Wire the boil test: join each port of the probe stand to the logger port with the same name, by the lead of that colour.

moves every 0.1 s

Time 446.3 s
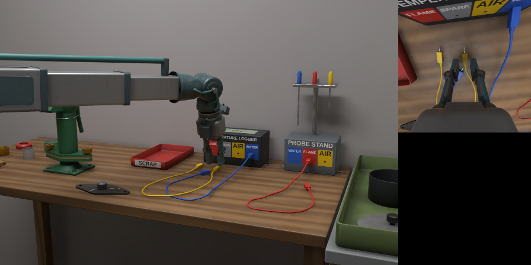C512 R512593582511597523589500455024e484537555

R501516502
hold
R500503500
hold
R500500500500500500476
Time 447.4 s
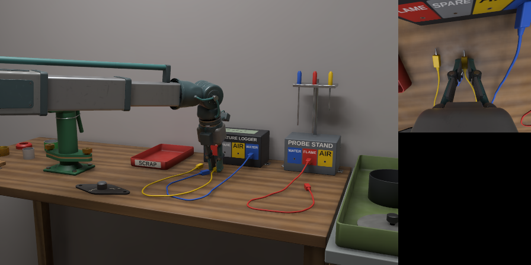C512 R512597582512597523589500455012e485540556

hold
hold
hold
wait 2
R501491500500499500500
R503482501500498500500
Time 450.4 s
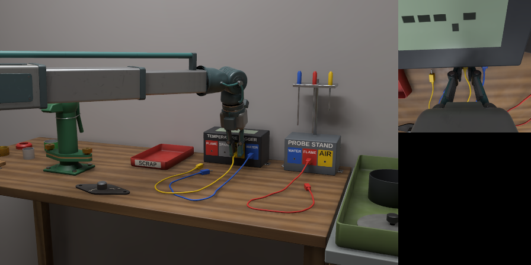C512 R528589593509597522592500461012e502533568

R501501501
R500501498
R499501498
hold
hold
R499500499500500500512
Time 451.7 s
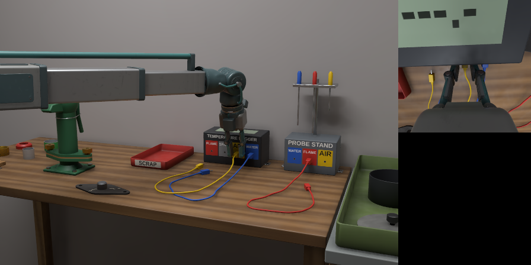C512 R528589593510597524592500461024e501533566

R497491496
R493483491500502500500
R483479484500508500500
R474482479500515500500
R467489476500520500500
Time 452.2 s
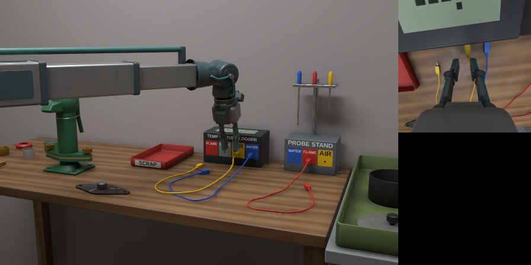C512 R522583588513597523588500452024e495528562

R463495476500522500500
R462499476500523500500
R462501476500523500500
R463503476500522501500
R466506478500520501500
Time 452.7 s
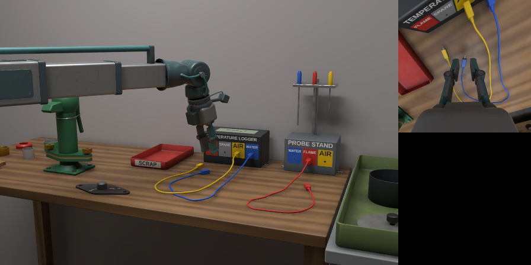C512 R506582577519597518567500426024e476527554

R474507482500516500500
R482506487500511500500
R490504493500506500500
hold
hold
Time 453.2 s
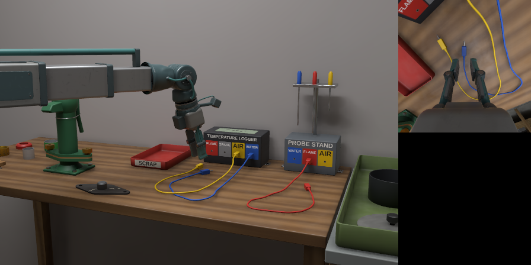C512 R500584573521597515556500417024e467529550

hold
R503508503499501500500
R506517506499503500500
R508527509499504500500
R508531508500504500500
R506527505
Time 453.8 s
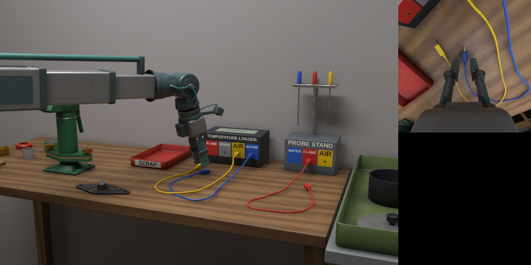C512 R502592575522597513553500415024e469535553

R503520502
R501511501
R500505500
hold
R500501500500500500476
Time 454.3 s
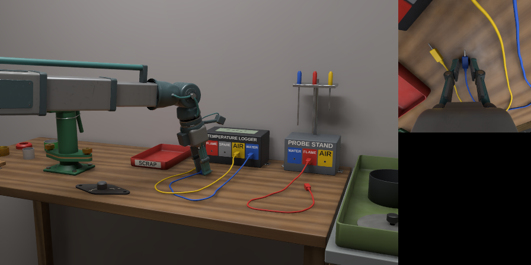C512 R503597576522597513552500415024e470540554

R500500500
hold
hold
hold
hold
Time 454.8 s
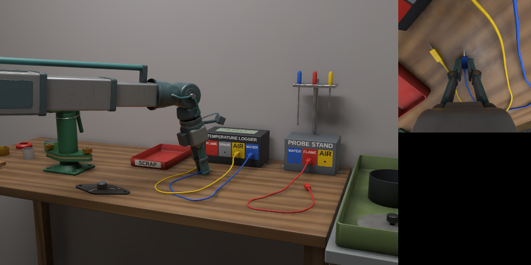C512 R503597576522597513552500415012e470540554

hold
hold
R500489500
R501478500
R507463499500496500500
R516456497500491500500
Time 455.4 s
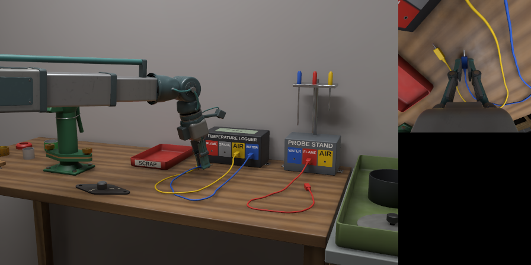C512 R503591576522597514553500415012e470535554

R533462494500486500500
R549474491500483500500
R561488489500482500500
R565496489500481500500
R566499489500481500500
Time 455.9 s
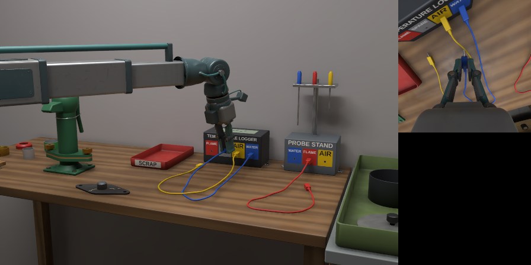C512 R523580572518597518572500430012e491526550

R566500488500481500500
R566500488500481500500
R565501488500481499500
R564503491500483499500
R560506494500485499500
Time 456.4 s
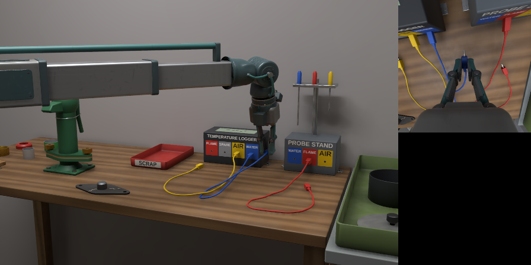C512 R551581567512597523588500453012e521526544

R548514503500490500500
R535521510
R520522514
R511517512
R504509507
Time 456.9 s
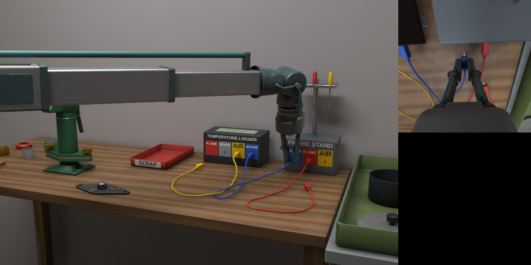C512 R566588571510597523592500461012e537532548

R502504503
hold
hold
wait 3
R501500502
R502500505
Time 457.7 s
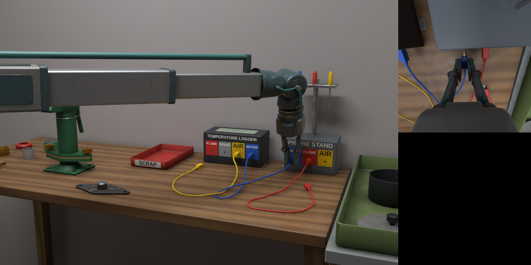C512 R566589572510597524592500461012e537533548

R503500509
R504500512
R505500513
R506500514
R506500516
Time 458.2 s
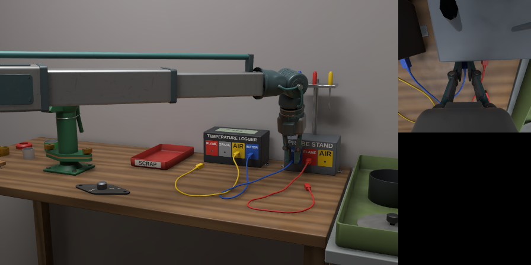C512 R568589575510597523592500461012e539533552

R507500516
R505500512
R502500505
R501500501
R499500498
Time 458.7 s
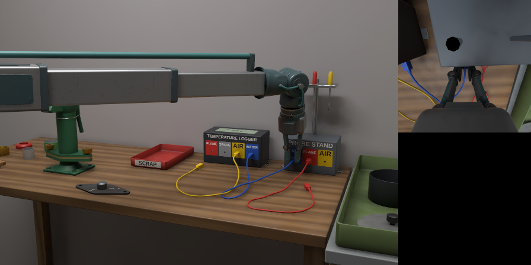C512 R568589576509597522592500461012e540533554

R499500498
hold
hold
R498500499500499501512
hold
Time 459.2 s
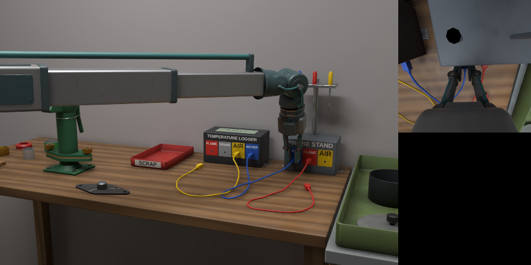C512 R568589576510597524592500461012e539533553

hold
hold
hold
hold
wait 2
R496490497
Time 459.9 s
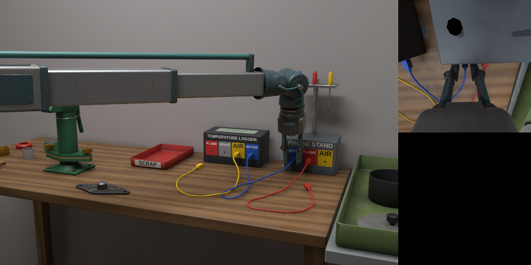C512 R568589576509597524592500462024e540533552

R489481495
R472478497500501499500
R455482501500502499500
R440490507500503500500
R434495509500503500500
